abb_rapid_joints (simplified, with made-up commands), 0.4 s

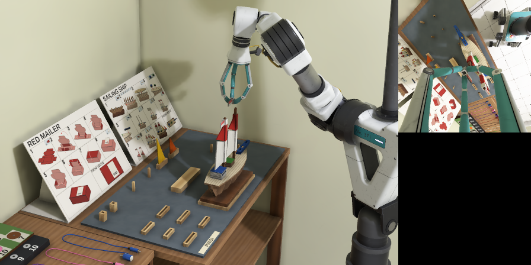R joints 139 -13 68 133 43 77 -6, 189 -523 336, 5 -11 -99, 50 87 -7, 12, tips 0 -13 198, 9 6 198, -12 6 199. Torso joints 307. Base. Camera 1389 1097 1118, -50 -76 -41, -84 55 1
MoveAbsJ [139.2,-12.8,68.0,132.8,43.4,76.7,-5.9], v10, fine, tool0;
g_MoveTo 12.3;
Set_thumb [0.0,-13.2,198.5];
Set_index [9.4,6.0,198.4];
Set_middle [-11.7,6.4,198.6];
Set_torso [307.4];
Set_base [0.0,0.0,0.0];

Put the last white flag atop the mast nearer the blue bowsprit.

MoveAbsJ [139.5,-13.3,67.1,133.5,42.4,77.3,-5.9], v20, fine, tool0;
g_MoveTo 0.1;
Set_thumb [0.0,-5.0,195.7];
Set_index [-2.2,1.4,194.4];
Set_middle [0.7,-3.2,192.8];
Set_base [0.0,-0.1,0.0];
